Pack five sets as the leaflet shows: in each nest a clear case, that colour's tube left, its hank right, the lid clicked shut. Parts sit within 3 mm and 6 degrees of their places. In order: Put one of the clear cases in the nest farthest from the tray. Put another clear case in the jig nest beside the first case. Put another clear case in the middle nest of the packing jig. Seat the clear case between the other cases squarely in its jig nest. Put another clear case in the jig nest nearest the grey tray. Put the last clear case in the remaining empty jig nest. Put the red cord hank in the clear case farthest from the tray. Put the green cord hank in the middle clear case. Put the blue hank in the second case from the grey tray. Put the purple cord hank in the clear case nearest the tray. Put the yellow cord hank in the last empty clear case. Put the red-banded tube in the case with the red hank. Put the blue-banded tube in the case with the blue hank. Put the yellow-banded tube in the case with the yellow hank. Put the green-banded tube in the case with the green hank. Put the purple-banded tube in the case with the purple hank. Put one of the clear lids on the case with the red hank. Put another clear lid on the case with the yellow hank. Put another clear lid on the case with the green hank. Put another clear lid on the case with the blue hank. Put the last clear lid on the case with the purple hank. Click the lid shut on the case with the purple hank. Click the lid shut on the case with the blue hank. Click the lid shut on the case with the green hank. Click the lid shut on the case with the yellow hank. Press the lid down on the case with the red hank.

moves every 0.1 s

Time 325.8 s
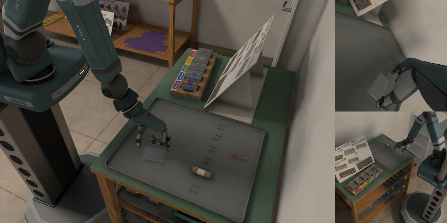C543 R490661384496598479598500481055t515499625i515594626m506543574e434526411

R499501498
R499501499
hold
hold
hold
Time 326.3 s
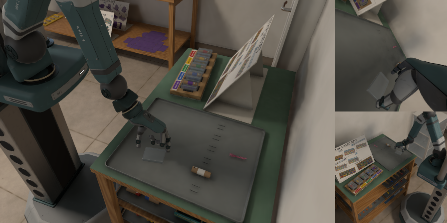C543 R490661383496598479598500481055t515499625i515594626m506543574e435527410

R501510499
R501519499500500500500
R501522499
R500518500
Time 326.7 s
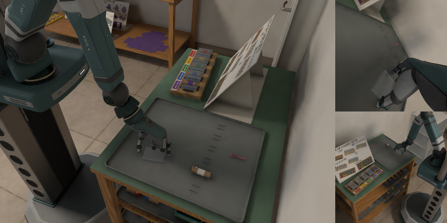C543 R490668383496598479598500481055t515499625i515594626m506543574e439531408

R500511500
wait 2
Rt500505500i500496500
Rt500501500i500499500
Rt500506501i500495501m500500498
Rt500509501i500492501m500500497
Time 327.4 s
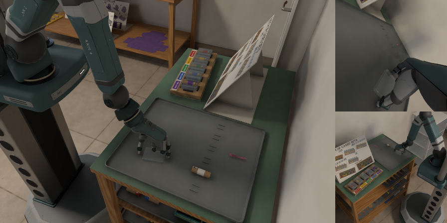C543 R490670383496598479598500481052t515500625i515592626m506543573e442533407

R500500500m500500497
R500496500m500500497
R499491500i501496500m500500497
R499484500i501496500m500500497
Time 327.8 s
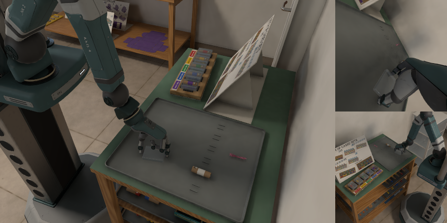C543 R490667383496598479598500481046t515505625i515588626m506543569e440532407

R500479500m500500497
R500480500t500505500i500496500m500500497
R500483500m500500497
R500490500i500495500m500500497
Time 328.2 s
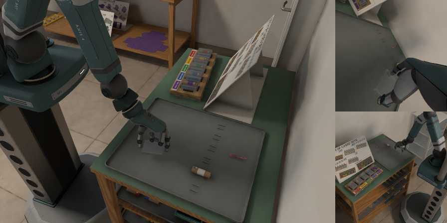C543 R490660383496598479598500481045t515505625i515588626m506543566e434526411

hold
Rm500501498
Rt501506500
R501499501
R504491509501499499500
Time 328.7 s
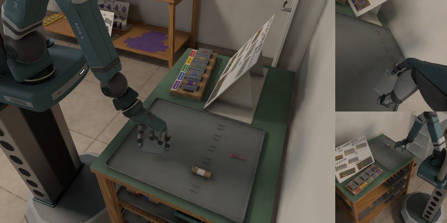C543 R490659383496598479598500481046t515506625i515588626m506544563e433526411

R508483519502498499500
R513478535505498497500
R519477547509500495500t500506500i500494500m500501499
R524481557512502494500
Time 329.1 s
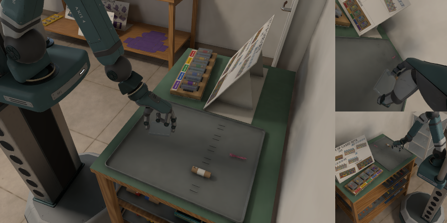C543 R497650398501599488598496482046t515506625i515588626m506545563e428521418

R526485562514503494500
R526490564516504494500
R527493565517504494500
R527496567518505495500
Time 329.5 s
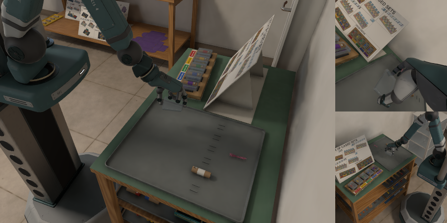C543 R507646424509599509597493475046t515506625i515588626m506545562e429520427

R527499567518505496500
R527502567518505497500
R527504566517504497500
R525507561516504498500
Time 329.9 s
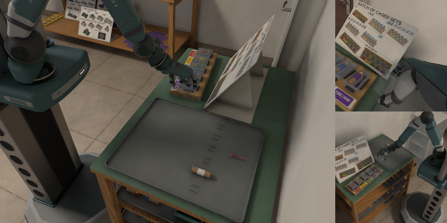C543 R518647450514594531595496468046t515506625i515588626m506545562e436524435

R521510554513503499500
R514510539509501500500
R509508524
R504505512
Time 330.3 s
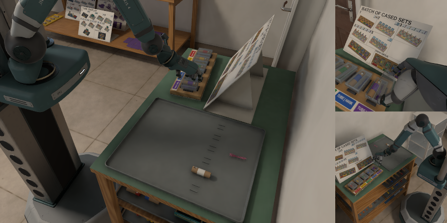C543 R524650464514590540594500466046t515506625i515588626m506545562e442529441

R502503507501500499500
R501502504
hold
R500500501500500500500
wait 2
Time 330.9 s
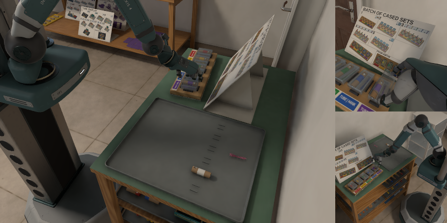C543 R524651466515590541594500467046t515506625i515588626m506545562e443530442

hold
R500507500
R500515501
R501517503
R501514504501500500500
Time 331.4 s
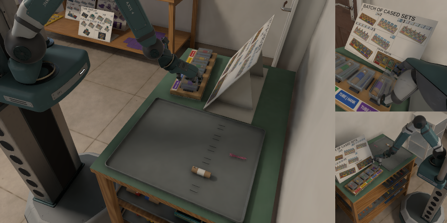C543 R524656466515590541594500467046t515506625i515588626m506545562e447533443

R501508505
R502505506501500499500
R502504506501500499500
R502505504t500506500i501493500
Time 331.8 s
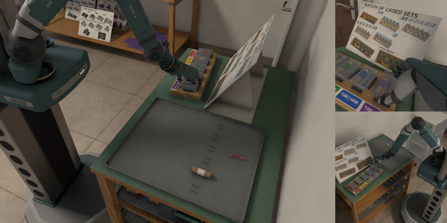C543 R525659468515589543594500467046t515506625i515588626m506545562e449535444

R501505502
R500505501
hold
Rt500508500
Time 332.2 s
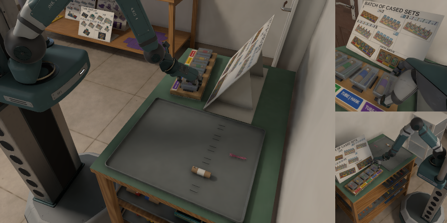C543 R525660469515589543594500467046t515505625i515587626m506545562e450536445

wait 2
Rt500504500i500496500
Rt500499500i500499500
Rt500498500i500502500
Rt500496500i500503500
Ri500503500
Rt500499500i500503500m500499502
R500497500t500499500m500498506
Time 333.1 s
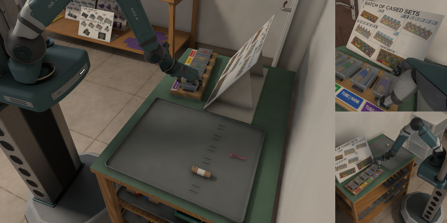C543 R525660469515589543594500467052t515502625i515592626m506545564e450536445

R500491499m500498507
R500486500i500501500m500499507
R500483500499499500500m500500506
R500486501497497500500
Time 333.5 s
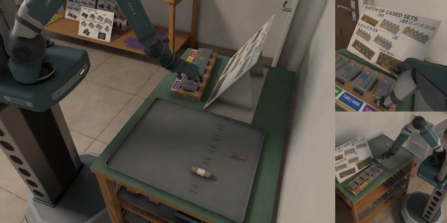C543 R525655469515589542595500468052t515501625i515593626m506543572e447533444

R501490501494494500500
R501494501492491501500t501511500i500489500m500500501
R501496502490490501500
R501497502490489501500t500510500i500490500
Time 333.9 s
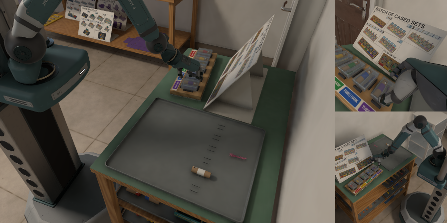C543 R525653469509594533598497480038t515510625i515583626m506543574e445531444

R501498502490488501500t500509500i500489500
R501499502490488501500t500509500i500489500
R500499502490488500500t500509500i500488500
R500500502490488500500t500509500i500487500
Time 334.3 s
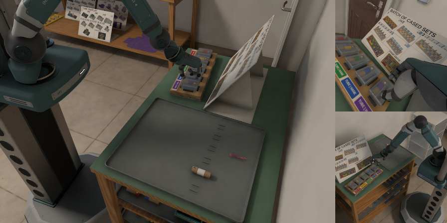C543 R526652469504598520600496497021t515520625i515570626m506543574e444531444

R500501502490488501500t500510500i500494500
R501502502490488501500t500511500i500493500
R501501502491488501500t500504499i500494499
R500502501492489500500t500504499i500497499
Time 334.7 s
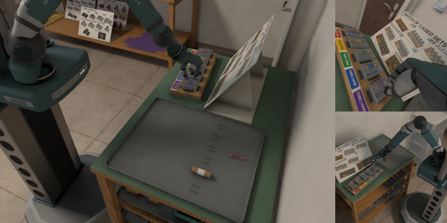C543 R526653469501600507599498515007t515530624i515561625m506543574e445531445

R500503501493491500500t500503499i501496499
R500504501495493500500t500507498i501494498m500500498
R500504501497496501500t500499500i499500500m500501500
R500503500498498501500t500502500i500498500m500500499
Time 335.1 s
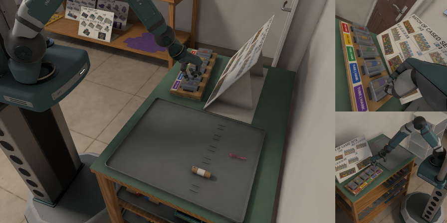C543 R526655469500600501597500523002t515533623i516558624m506544573e446532446

R500502500499499500500t500498501i500503501m500500501
Rt500503499i500497499m500500499
Rt500499501i500504501m500500501
Ri499503501
R500502500
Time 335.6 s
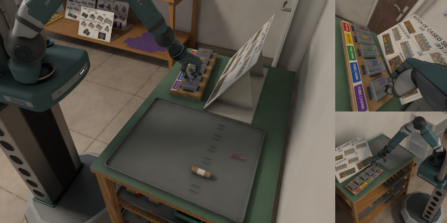C543 R526655470500600500597500524004t515533624i516560625m506544574e446533446

R499506500
R499509501i500501500
R499511500
R500512500
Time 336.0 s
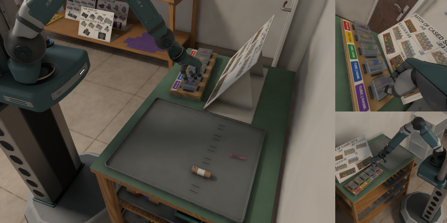C543 R525657470501600500597499524005t515532625i516560625m506544574e447534446

R500516500
R500512500
R500503500
R502494505500499500500
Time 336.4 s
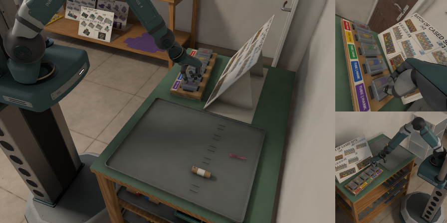C543 R525657470500600500597500524005t515532625i516560625m506544574e447534446

R505487515500497500500t501501500i500502501
R508486525500495500500i500501500
R511494532500494500500
R512502532500495500500
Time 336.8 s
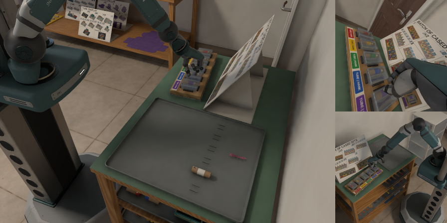C543 R528653478500600500596500529005t515533625i516561625m506544574e447534449

R509505527500496500500
R505504518500497499500
hold
hold
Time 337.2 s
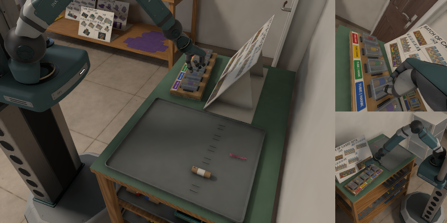C543 R531655486500600500594500534005t515533625i516561625m506544574e449537453

hold
R500503501
R500507501
R500509500
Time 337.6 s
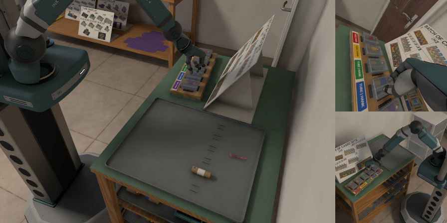C543 R531657486500600500594500534005t515533625i516561625m506544574e450538453

R500508500
R499510500
R499513500
R499516500t499500500
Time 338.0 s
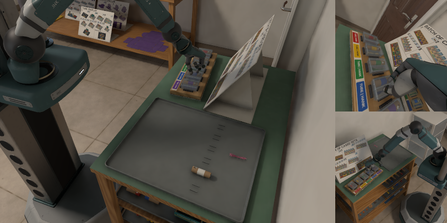C543 R531657486501600500594499534005t515532624i516561625m506544574e450539453

R500517500500500501500
R500513499
R499508499
R499502499500500500500t500501500
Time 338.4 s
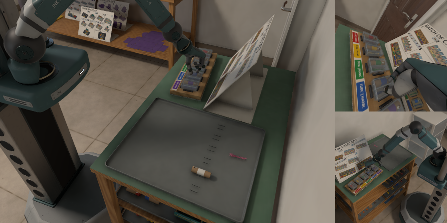C543 R531657487500600500594500533005t515532624i516561625m506544574e450539453

R500496501
R503490509500498500500t501500500
R507485520500497500500
R510491529500495500500
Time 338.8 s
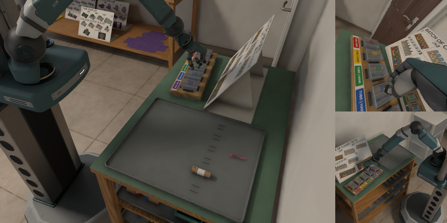C543 R533653492500600500593500536005t515533624i516561625m506544574e449538454

R512499533500495500500
R510504530500496500500
R507504522500497499500
R503503512
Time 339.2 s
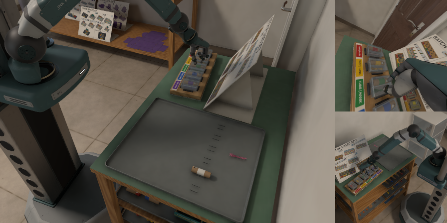C543 R537655502500600500591500541005t515533624i516561625m506544574e452543459

hold
R500500501
hold
R500500500500500500500
R500504500
R500508500
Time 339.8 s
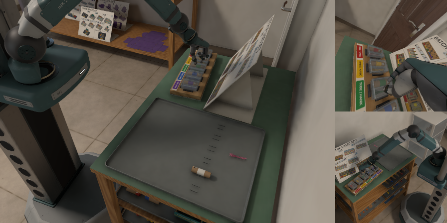C543 R537655503500600500591500542005t515533624i516561625m506544574e452544460

R500510500
R500509500
R499510499
R499514499
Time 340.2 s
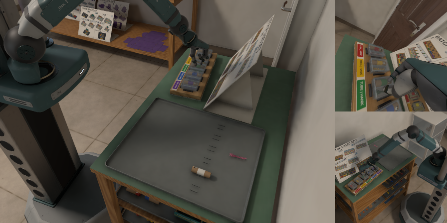C543 R537657503501600500591499541005t515532624i516561625m506544574e453545461

R499517499t499500500
R500518499t499501500
R500514499
R499508499t500505499i500497499m500500499
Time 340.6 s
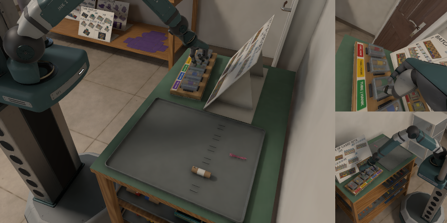C543 R537657503500600500591499541005t515532624i516561625m506544574e453546461

R499502499t501508498i501493498m500500497
R500496500t501510497i502491497
R504489509500499500500i501493498m500500497
R508485520500497500500t499495502i499506502m500500502
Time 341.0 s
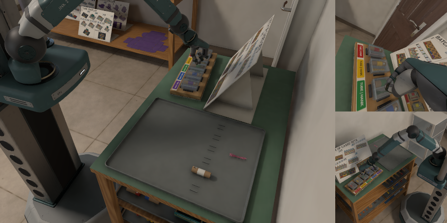C543 R537656504500600500591500542000t516540622i517553623m506544571e452545461

R510491529500496500500
R511499533500496500500
R510504530500497500500m500500501
R507505523500497499500
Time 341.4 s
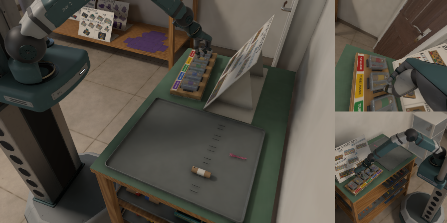C543 R542654516499600500588501547003t515533624i516560625m506544574e454550466

R503503512t500499500
R501501504
hold
hold
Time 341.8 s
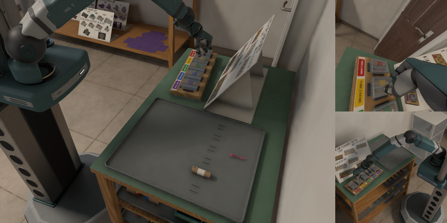C543 R543655519500600500588500548004t515533624i516560625m507544574e455552467

R499505500
R499509500
R499510500
R500509500
